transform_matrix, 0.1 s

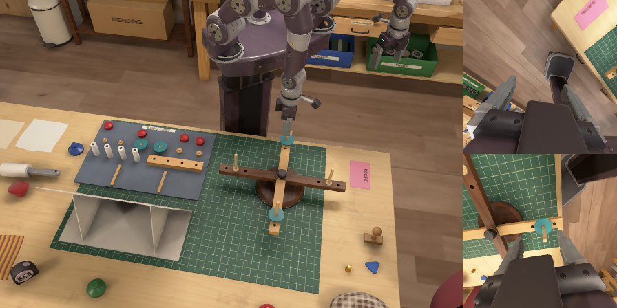R 309 -62 183, 0 0 -100, -84 55 0, 69. L 286 347 312, 0 0 -100, 0 -100 0, 94. Base. Camera 1168 -664 1311, -57 25 -78, 42 91 -1
right matrix: -0.546 -0.838 0.000 0.309 -0.838 0.546 -0.001 -0.062 0.001 -0.001 -1.000 0.183; gripper: 0.069
left matrix: 1.000 0.000 -0.003 0.286 0.000 -1.000 -0.002 0.347 -0.003 0.002 -1.000 0.312; gripper: 0.094
base: 0.000 0.000 0.000

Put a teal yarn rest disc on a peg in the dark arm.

right matrix: -0.447 -0.895 -0.009 0.318 -0.895 0.447 0.001 -0.107 0.003 0.008 -1.000 0.200
left matrix: 1.000 0.000 -0.001 0.285 0.000 -1.000 0.000 0.346 -0.001 0.000 -1.000 0.313
